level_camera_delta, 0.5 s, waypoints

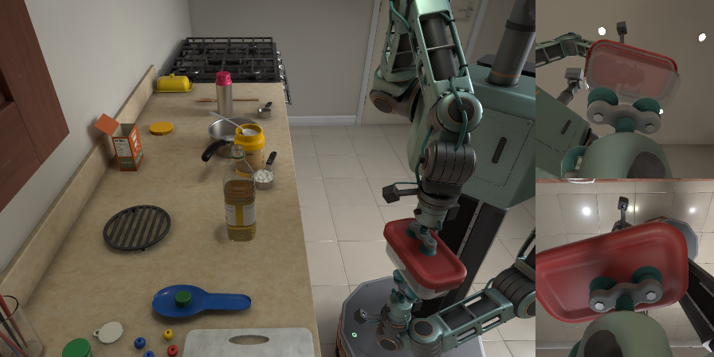R 307 533 535, -1 100 1, -26 -1 97, 0. L 304 656 530, -2 -100 -2, 26 1 -97, 40. Camera 719, 0 58 82, 100 0 0

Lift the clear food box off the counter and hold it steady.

R503501500500500500500 L500497500
